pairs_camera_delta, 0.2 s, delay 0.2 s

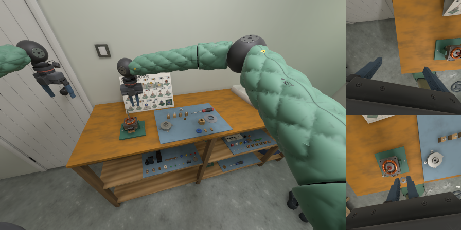R -223 -67 689, 0 78 62, 97 -15 19, 18. L -599 -108 625, 0 78 63, 100 5 -5, 110. Camera 1460, 1 -78 -63

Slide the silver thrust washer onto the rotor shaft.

R: position x=-62 y=+13 z=+7 rotation rx=+0.2 ry=-0.2 rz=+0.2 grip=-1 | L: position x=+0 y=+0 z=+1
